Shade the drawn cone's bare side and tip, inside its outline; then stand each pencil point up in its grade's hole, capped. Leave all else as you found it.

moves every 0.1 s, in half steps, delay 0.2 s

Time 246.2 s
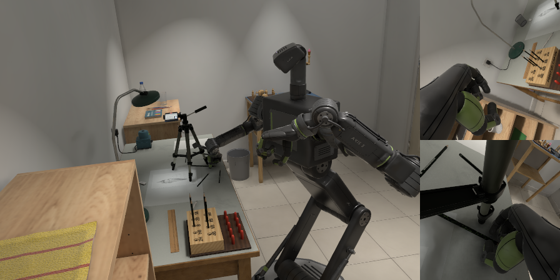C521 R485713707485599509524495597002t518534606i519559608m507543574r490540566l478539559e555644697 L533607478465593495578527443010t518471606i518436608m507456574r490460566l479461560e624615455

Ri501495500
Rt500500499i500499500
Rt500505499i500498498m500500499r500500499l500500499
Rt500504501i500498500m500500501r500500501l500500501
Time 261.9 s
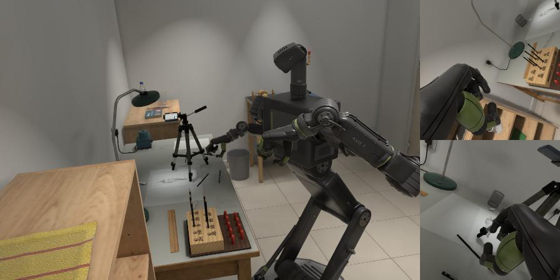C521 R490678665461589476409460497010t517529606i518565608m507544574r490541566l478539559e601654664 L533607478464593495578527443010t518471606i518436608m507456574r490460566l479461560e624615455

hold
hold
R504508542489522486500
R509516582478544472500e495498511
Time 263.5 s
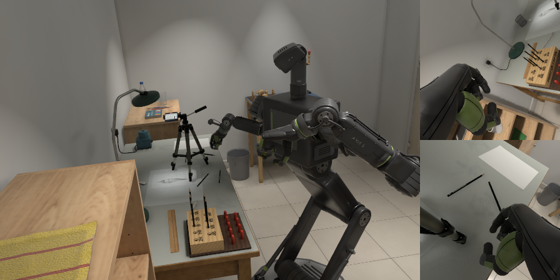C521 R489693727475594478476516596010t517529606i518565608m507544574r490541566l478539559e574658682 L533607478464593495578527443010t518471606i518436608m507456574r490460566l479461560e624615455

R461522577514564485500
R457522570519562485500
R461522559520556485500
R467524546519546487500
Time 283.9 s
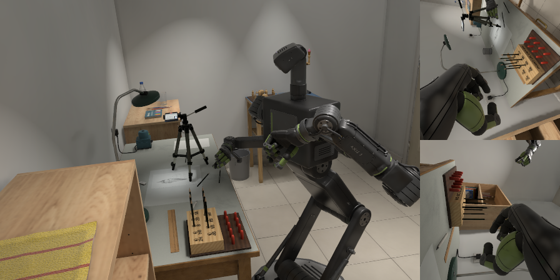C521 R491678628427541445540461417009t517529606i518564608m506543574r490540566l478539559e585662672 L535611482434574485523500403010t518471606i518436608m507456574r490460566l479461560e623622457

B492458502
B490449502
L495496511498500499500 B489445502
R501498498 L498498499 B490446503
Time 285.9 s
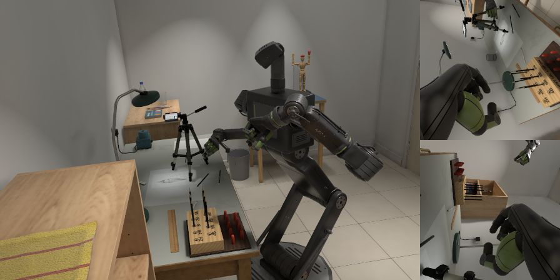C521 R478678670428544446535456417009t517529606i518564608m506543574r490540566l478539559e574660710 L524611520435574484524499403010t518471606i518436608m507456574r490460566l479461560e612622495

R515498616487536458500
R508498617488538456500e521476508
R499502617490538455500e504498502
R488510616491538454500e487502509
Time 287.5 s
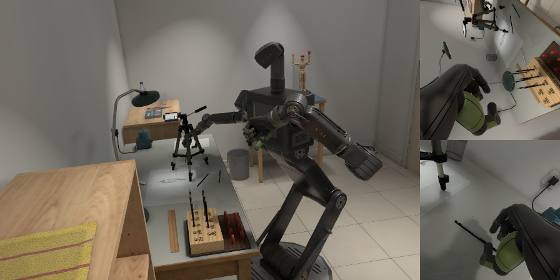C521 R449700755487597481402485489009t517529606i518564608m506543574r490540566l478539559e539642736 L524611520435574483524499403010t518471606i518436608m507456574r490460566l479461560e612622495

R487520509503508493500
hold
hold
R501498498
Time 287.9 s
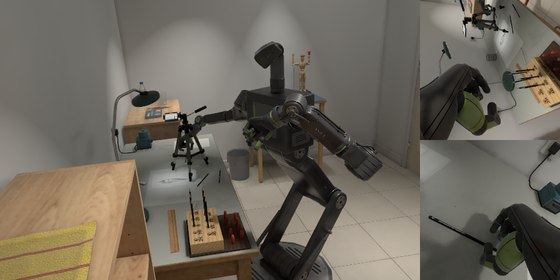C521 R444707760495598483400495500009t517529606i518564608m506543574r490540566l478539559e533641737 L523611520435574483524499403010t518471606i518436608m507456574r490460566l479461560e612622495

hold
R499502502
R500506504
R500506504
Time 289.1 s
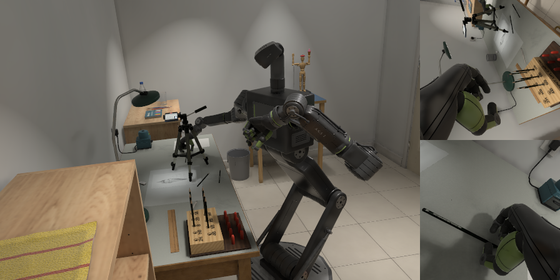C521 R444710762495598483400495499009t517529606i518564608m506543574r490540566l478539559e530644735 L523611520435574483524499403010t518471606i518436608m507456574r490460566l479461560e612622495

R500508500
R501508498
R501508498
R500508500
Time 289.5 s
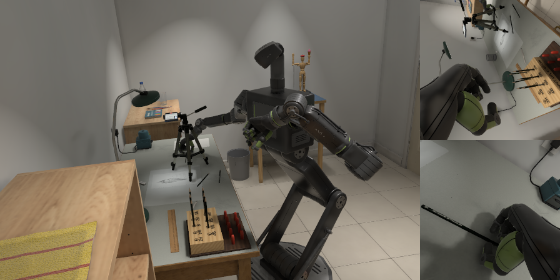C521 R444713762495598483400495499009t517529606i518564608m506543574r490540566l478539559e529645734 L523611520435574483524499403010t518471606i518436608m507456574r490460566l479461560e612622495

R498506499
R501498498
R501496498
hold
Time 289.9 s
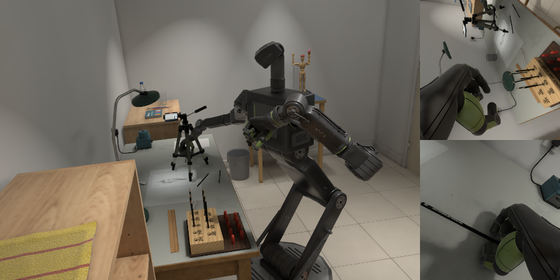C521 R445714762495598483400495499009t517530605i518564608m506543574r490540566l478539559e529645734 L524611520435574483524499403010t518471606i518436608m507456574r490460566l479461560e612622495

hold
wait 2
Rt500505500i500495500
hold
Ri500495500
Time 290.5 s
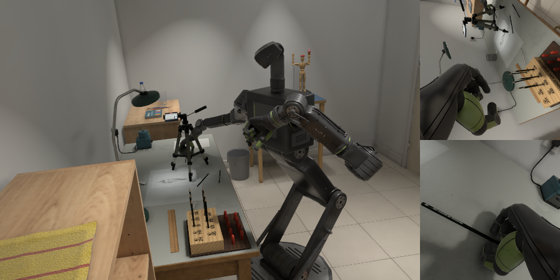C521 R445714762495598483400495499009t517529606i518564608m506543574r490540566l478539559e529645734 L523611520435574483524499403010t518471606i518436608m507456574r490460566l479461560e612622495

Ri500495500
Rt500501500i500495500
Rt500502500i501495500
Rt500503500i501495499
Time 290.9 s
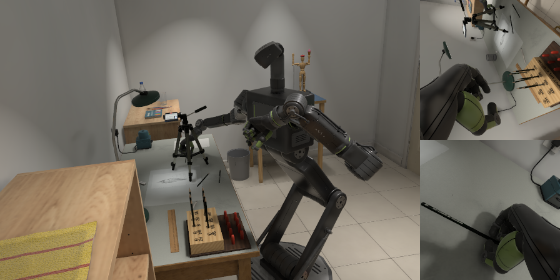C521 R445714762495598483400495499001t517535606i518557608m506543574r490540566l478539559e529645734 L523611520435574483524499403010t518471606i518436608m507456574r490460566l479461560e612622495

Rt500503500i500495499
Rt500503500i500497500
R498500499t500500499i500499499
R498502499t501502498i501497497m500500499r500500498l501500499
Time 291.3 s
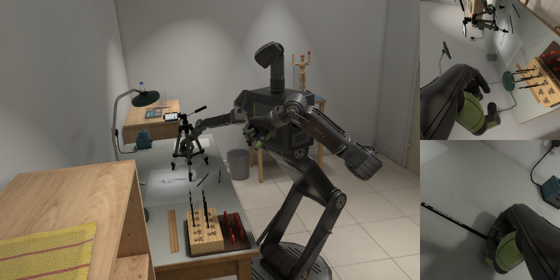C521 R445714762495598483400495499000t517537607i519553608m506543574r490540566l478539559e529645734 L523611520435574483524499403010t518471606i518436608m507456574r490460566l479461560e612622495

R501502498t501504497i501495496m500500497r500500497l501500497
hold
Rt500505498i501494497m500500497r500500497l501500497
Rm500500497r500500497
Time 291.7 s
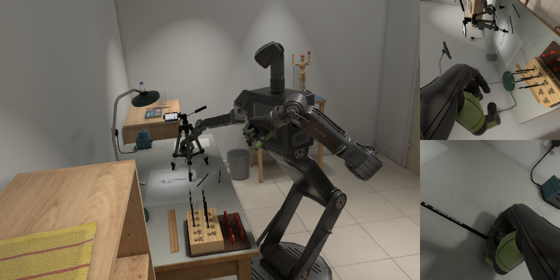C521 R444714762495598483400495499000t518537605i519553607m506543572r490540564l479539557e529645734 L523611520435574483524499403010t518471606i518436608m507456574r490460566l479461560e612622495

Rm500500497l500500498
R500502500m500500497r500500497l500500498
hold
Rm500500497r500501497l500501498
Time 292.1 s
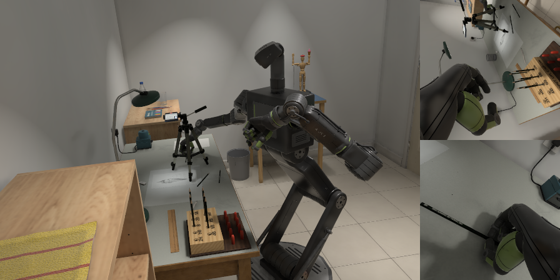C521 R444714762495598483400495499000t518537606i519553608m506544568r490540560l479540554e529645734 L524611520435574483524499403010t518471606i518436608m507456574r490460566l479461560e612622495

R499500497
Rm500500497r500501498l500501498
hold
R500500500
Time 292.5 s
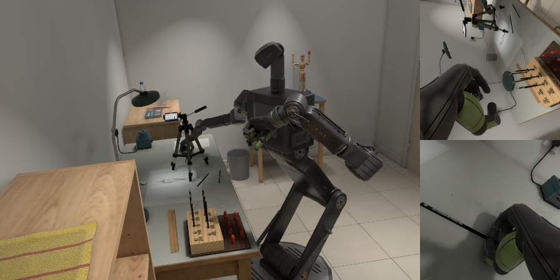C521 R444714762495598483400495499000t517537606i519553608m506544565r490541558l479541552e529645734 L524611520435574483524499403010t518471606i518436608m507456574r490460566l479461560e612622495

Rm500501499r499501499l500501499
hold
R501498498t501508496i502492495r500502499
R501492498t501510495i502489493
R499486497r500501500
R499480497t501511494i500489493
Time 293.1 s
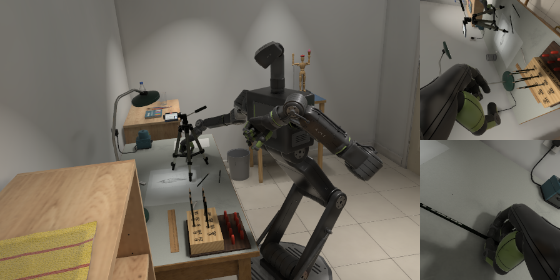C521 R445714762495598483400495499000t517537606i521552608m506545563r490543556l478542551e529645734 L523611520435574483524499403010t518471606i518436608m507456574r490460566l479461560e612622495

R499470497
R501456494502498501500
R509440486503488504500
R521424475505472507500
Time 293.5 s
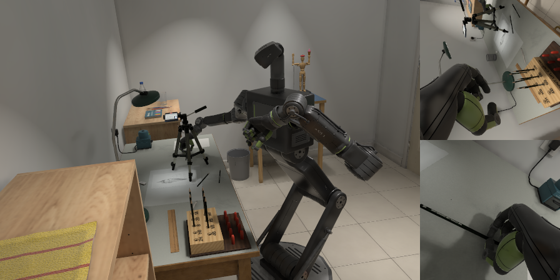C521 R445707762495599484400494499000t517537606i520552608m506545563r490543556l478542551e532642736 L523611520435574483524499403010t518471606i518436608m507456574r490460566l479461560e612622495

R534414465511458510500e544500501
R548414456515450510500e545520489
R554418453520446510500e541524484
R550420451523446513500e535526483
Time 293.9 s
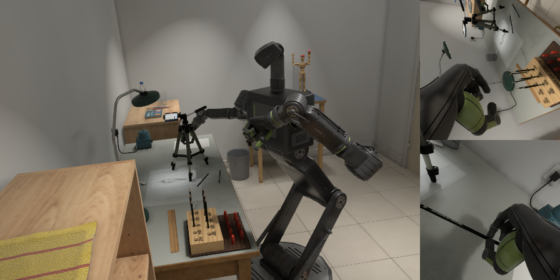C521 R451690756492599490405489471000t517537606i520552608m506545563r490543556l478542551e542642736 L523611520435574483524499403010t518471606i518436608m507456574r490460566l479461560e612622495

R540428455520452518500e529520485
R529444463513458519500e520512490
R520460472507464519500e512508493
R514474480503472517500e510508494
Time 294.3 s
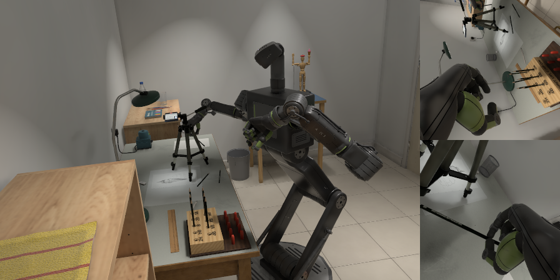C521 R459676748483599501420487441000t517537606i520552608m506545563r490543556l478542551e548646733 L524611520435574483524499403010t518471606i518436608m507456574r490460566l479461560e612622495

R511484487501482512500
R503492493500492504500
hold
hold
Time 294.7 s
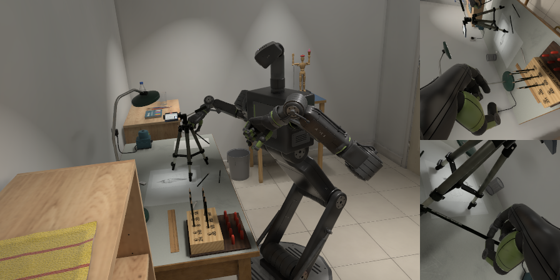C521 R462670744472596500434481427000t517537606i520552608m506545563r490543556l478542551e550647732 L524611520435574483524499403010t518471606i518436608m507456574r490460566l479461560e612622495

hold
B500502499
B500509496
B500521492
R503494493 B499532488
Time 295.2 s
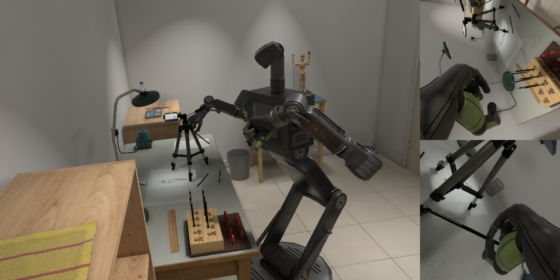C521 R462671744473596499434481427000t517537606i520552608m506545563r490543556l478542551e550647732 L523611520435574483524499403010t518471606i518436608m507456574r490460566l479461560e612622495

B499542484
B499551480
B500557478
Rt502511495i502488491 B500561476
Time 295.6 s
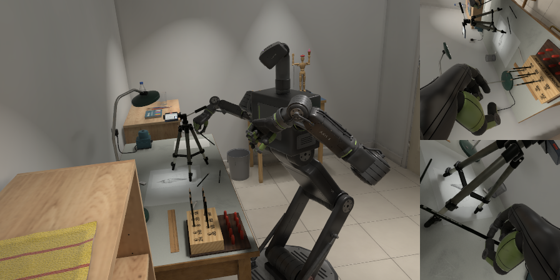C521 R475671735473596500431481430000t517537606i519552608m506545563r490543556l478542551e566647716 L527611509434574486520499402010t518471606i518436608m507456574r490460566l479461560e615622477

B500562476
B500563476
B500560477
B500555478
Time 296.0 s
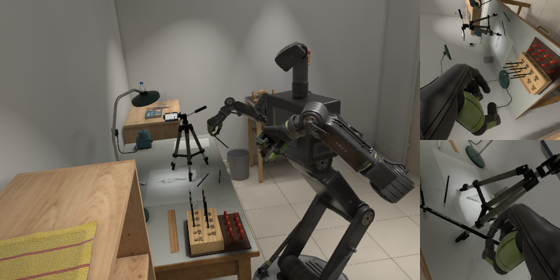C521 R494671721473596502427481435000t518537606i520552608m506545563r490543556l478542551e580647699 L532611492434574490514499401010t518471606i518436608m507456574r490460566l479461560e617622457

B499548480
B499540484
B500531488
B500520493
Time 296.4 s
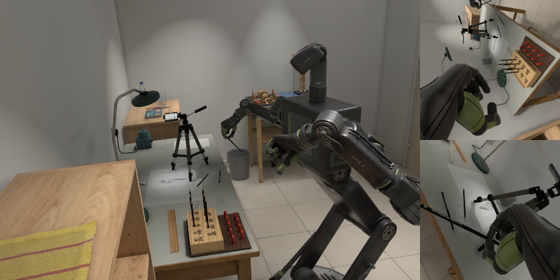C521 R515670702473596505422481440000t518537606i520552608m506545563r490543556l478542551e600647673 L536611471433574496506500400010t518471606i518436608m507456574r490460566l479461560e618622429

B500508497
hold
hold
hold
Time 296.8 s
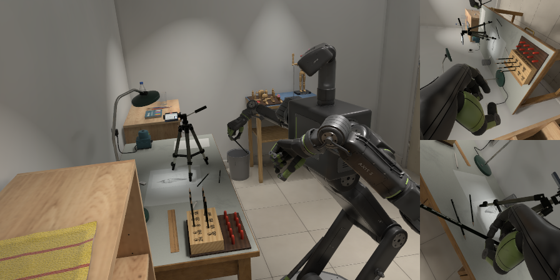C521 R520670697473596505421481442000t518537606i520552608m506545563r490543556l478542551e603647668 L536611465433574497504500400010t518471606i518436608m507456574r490460566l479461560e617622424

hold
hold
hold
hold
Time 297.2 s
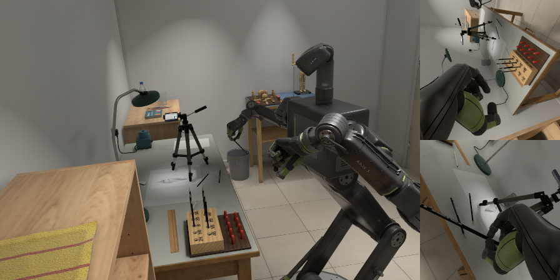C521 R519671698473596505421481442000t518537606i520552608m506545563r490543556l478542551e603647669 L536611467433574497504499400010t518471606i518436608m507456574r490460566l479461560e618622424

hold
R478494476498504504500
R456488448495508506500
R440482427495510511500
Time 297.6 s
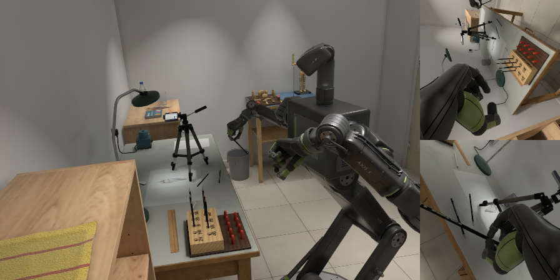C521 R519670697473596505421481442000t518537606i520552608m506545563r490543556l478542551e603648668 L536611466433574497504499400010t518471606i518436608m507456574r490460566l479461560e618622424

R431482413498510513500
R427482403502506514500
R430484402506502516500
R432486401509500518500
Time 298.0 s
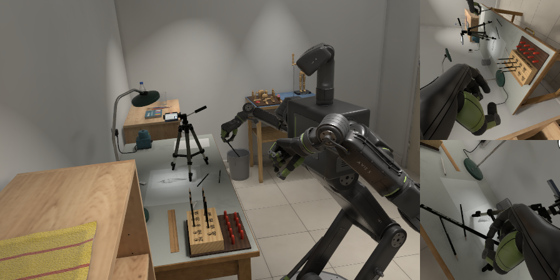C521 R505667681465594505419473448000t518537606i520552608m506545563r490543556l478542551e601653665 L536611466433574497504499400010t518471606i518436608m507456574r490460566l479461560e618622424

R433488399512500517500
R434488397515498516500
R437488396516496517500
R439488395517494515500
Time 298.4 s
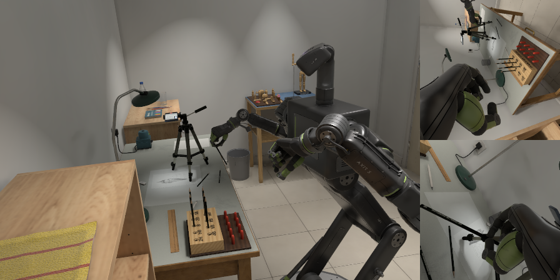C521 R489664659454588512423467446000t518537606i520552608m506545563r490543556l478542551e594657664 L536611466433574497504499400010t518471606i518436608m507456574r490460566l479461560e618622424

R442488394519494516500e429522490
R445488393521496517500e421528480
R447488394523496516500e414528472
R449486393523496516500e407528462
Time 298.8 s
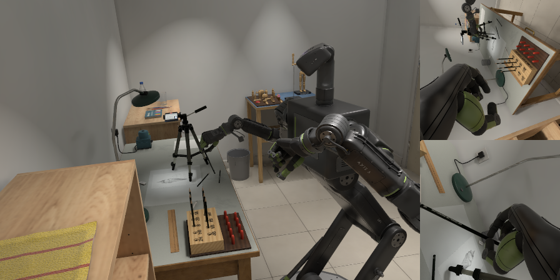C521 R475661636444580521429467438000t518537606i520552608m506545563r490543556l478542551e579662662 L536611466433574497504499400010t518471606i518436608m507456574r490460566l479461560e618622424

R452486392522496515500e406530450
R455486390522496515500e407530435
R460484390522498515500e412528420
R463482387522500515500e419524410
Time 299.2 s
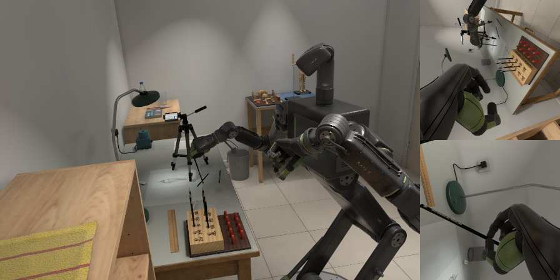C521 R463657612435569532435470430000t518537606i520552608m506545563r490543556l478542551e558668652 L536611466433574497504499400010t518471606i518436608m507456574r490460566l479461560e618622424

R466482386523500513500e426520400
R471482384523500513500
R479482383520500514500
R484482381520502514500
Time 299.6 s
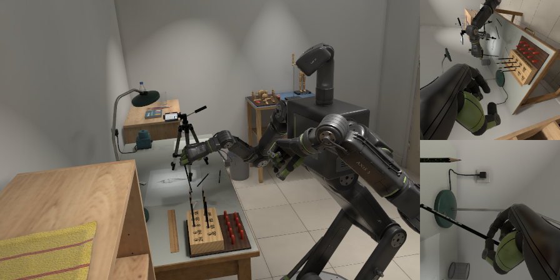C521 R455654590429557541437475426000t518537606i520552608m506545563r490543556l478542551e545672636 L535611466433574497504499400010t518471606i518436608m507456574r490460566l479461560e618622424

R490482382521502512500
R502484381522504510500e461484401
R513488382521506508500t501510495i502488490e448464424
R526492386521506508500e439448437
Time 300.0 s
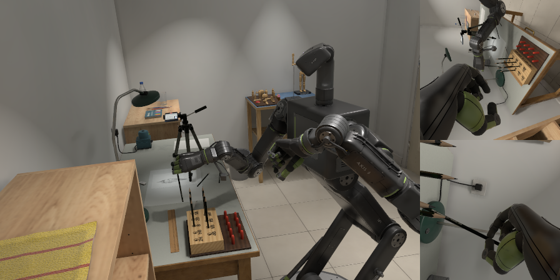C521 R451649561425541552438483423000t518537606i520552608m506545563r490543556l478542551e532671607 L535611466433574497504499400010t518471606i518436608m507456574r490460566l479461560e618622424

R540500395520506505500e462458426
R557514401519506502500e498480412
R566526410515506501500e520494412
R558544439512506499500e523502442
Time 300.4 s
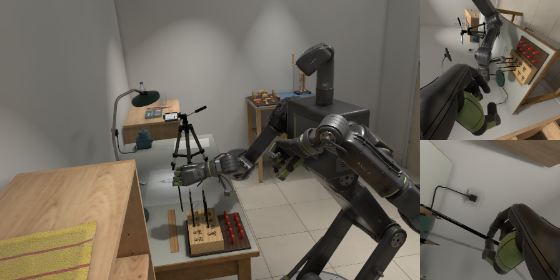C521 R458647536426529561435492425000t518537606i520552608m506545563r490543556l478542551e524663590 L535611466433574497504499400010t518471606i518436608m507456574r490460566l479461560e618622424

R541558471510504498500e511500477
R516556499506502496500e504504502
R498544514e501508512
R494526513
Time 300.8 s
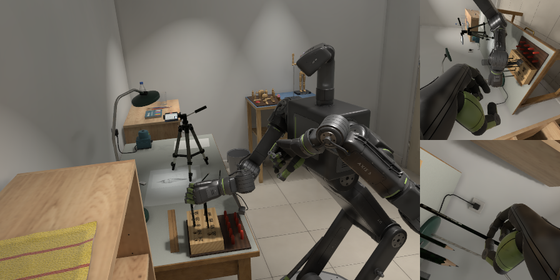C521 R468656524428523566432499427000t518537606i520552608m506545563r490543556l478542551e527663583 L536611465433574497504500400010t518471606i518436608m507456574r490460566l479461560e618622424

R500506504500500500500
R502498501
hold
hold
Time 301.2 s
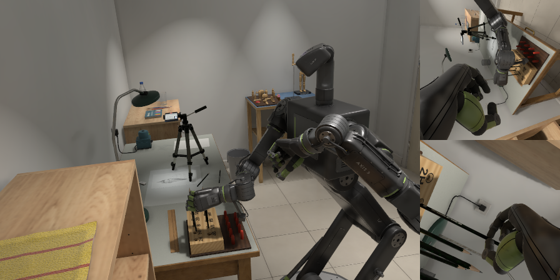C521 R468662525429523566432500427000t518537606i520552608m506545563r490543556l478542551e527665585 L535611466433574497504499400010t518471606i518436608m507456574r490460566l479461560e618622424

hold
R502496505
R504494506
hold
hold
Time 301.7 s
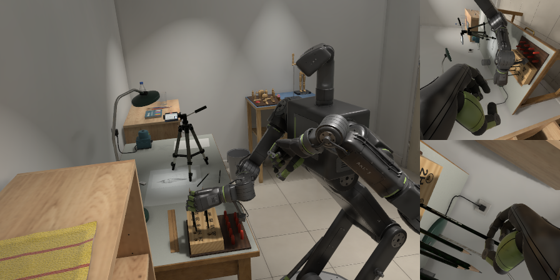C521 R468662525429523566432500427000t518537606i520552608m506545563r490543556l478542551e527665585 L535611466433574497504500400010t518471606i518436608m507456574r490460566l479461560e618622424

hold
L496492505490512506500
L489486508481526513500
L482478509474536516500
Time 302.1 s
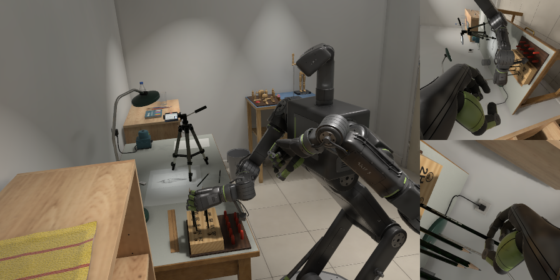C521 R468662525429523566432500427000t518537606i520552608m506545563r490543556l478542551e527665585 L535611466433574497503499400010t518471606i518436608m507456574r490460566l479461560e618622424

L478474509468542520500
L472470511463546522500
L470470512461546521500
L471468515459544520500e432472507
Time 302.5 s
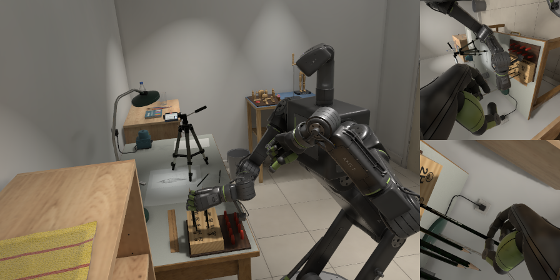C521 R468662525429523566432500427000t518537606i520552608m506545563r490543556l478542551e527665585 L531606467423563503477476406010t518471606i518436608m507456574r490460566l479461560e606622424

L474468516459540520500e454458504
L482474518466536524500e486466498
L489484519476530526500e501480498
L494490517483524525500
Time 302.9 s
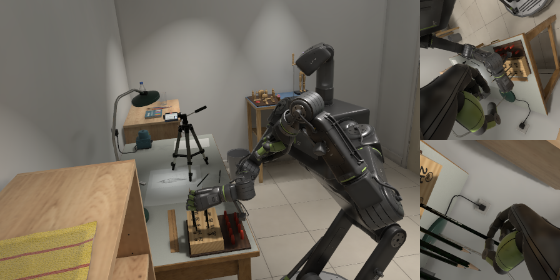C521 R468662526429523566432500427000t518537606i520552608m506545563r490543556l478542551e527665585 L523599471415550514455443432010t518471606i518436608m507456574r490460566l479461560e591615426

L495494515490518520500
L497498510497508512500
hold
L503498504500500500500
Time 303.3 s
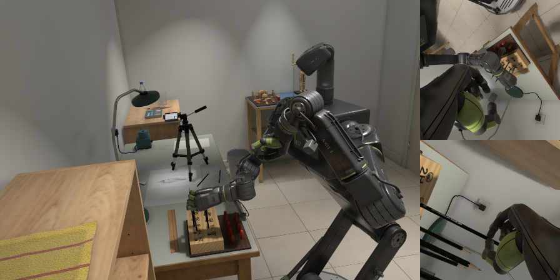C521 R468662525429523566432500427000t518537606i520552608m506545563r490543556l478542551e527664585 L522598474410539522456431443010t518471606i518436608m507456574r490460566l479461560e591615426

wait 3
R499498502
R497498501
R496498498
R496498498
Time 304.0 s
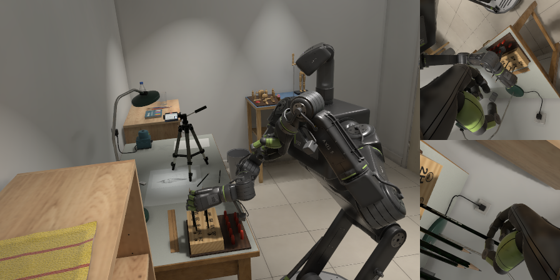C521 R468662525429523566432500427000t518537606i520552608m506545563r490543556l478542551e527664585 L522598474410539522456431443010t518471606i518436608m507456574r490460566l479461560e592616426

R496500500
R499504502
R501508503
R501510503
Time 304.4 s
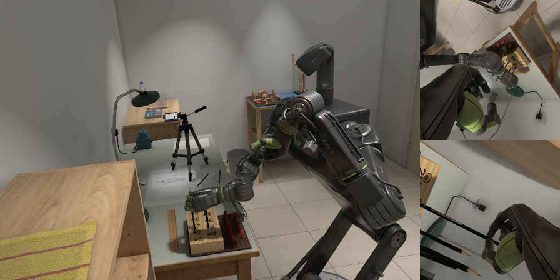C521 R467662525429523567432500427000t518537606i520552608m506545563r490543556l478542551e527664585 L522598474410539522456431443010t518471606i518436608m507456574r490460566l479461560e592616426

R501510503
R501508503
R503508504
R503510504
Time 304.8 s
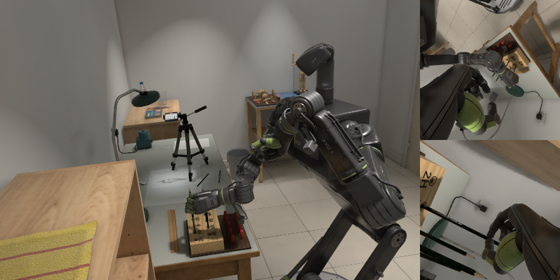C521 R467665525429523566432500427000t518537606i520552608m506545563r490543556l478542551e527664585 L522598474410539522456431443010t518471606i518436608m507456574r490460566l479461560e592616426

R501510503t502510496i502488491
R501508503
R502508501
R501508503
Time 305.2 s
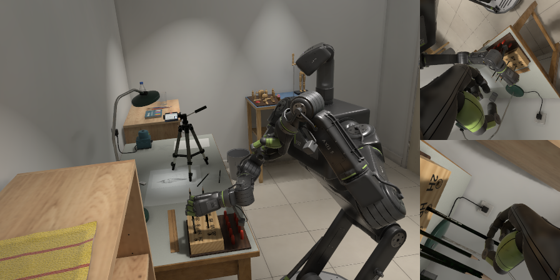C521 R467667525429523567432500427000t518537606i519552608m506545563r490543556l478542551e528665585 L522598474410539522456431443010t518471606i518436608m507456574r490460566l479461560e592616426

R501508503
R501510503
R501510503
R501508503
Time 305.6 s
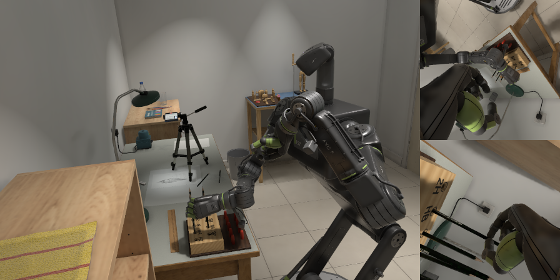C521 R467670525429523566432500427000t518537606i519552608m506545563r490543556l478542551e529666586 L522598474410539522456431443010t518471606i518436608m507456574r490460566l479461560e592616426

R501508503
R501508503
R501506503
hold
